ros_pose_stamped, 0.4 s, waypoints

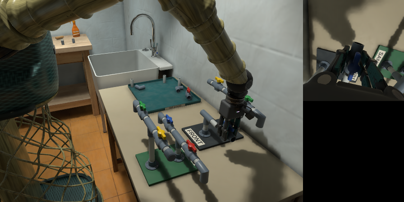R 795 -478 119, -1 4 -100, -100 0 1, 33. Base. Camera 278 -1031 653, 30 82 -48, 94 -35 -2
pose: {position: {x: 0.7952, y: -0.4776, z: 0.1191}, orientation: {x: -0.707, y: 0.707, z: 0.020, w: 0.012}}
gripper: {position: 0.0326}
base: {forward: 0.0000, left: 0.0000, turn_left: 0.000}

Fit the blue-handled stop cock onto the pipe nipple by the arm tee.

pose: {position: {x: 0.7951, y: -0.4756, z: 0.1049}, orientation: {x: -0.707, y: 0.707, z: 0.017, w: 0.014}}
gripper: {position: 0.0230}
base: {forward: 0.0000, left: 0.0000, turn_left: 0.001}
